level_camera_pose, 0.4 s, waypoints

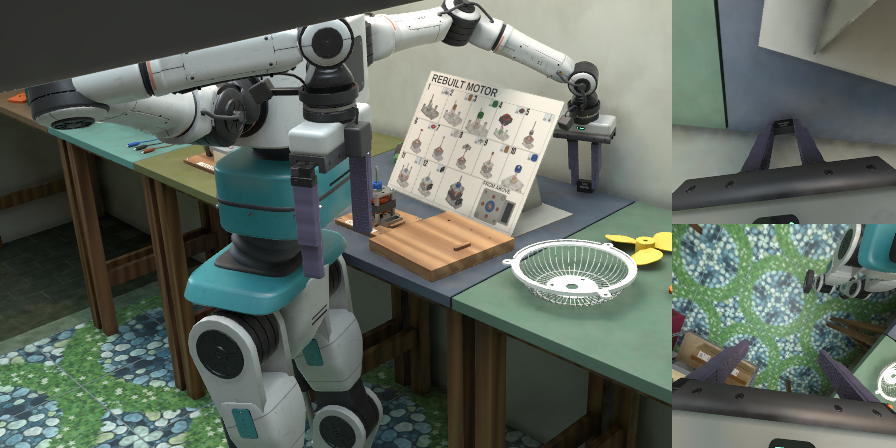R -25 452 996, 0 100 0, 44 0 90, 128. L 529 738 1899, 11 98 18, -84 0 54, 36. Base. Camera 771, -3 39 92, 100 6 0
R494613499500600500544500590128 L632685725511598518416500554036 B500500500

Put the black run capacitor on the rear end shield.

L632666725511598518416500554000
